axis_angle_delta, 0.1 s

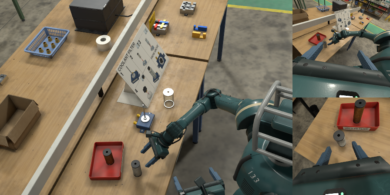R 521 -180 107, 65 23 -72, 33 -94 1, 66. L 318 82 435, 28 -85 -44, -96 -29 -3, 110. Base. Camera 355 577 1390, 11 -66 -75, -99 -6 -9

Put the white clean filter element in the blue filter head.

right position: 1.0 0.5 -1.0
left position: 0.0 0.0 0.0
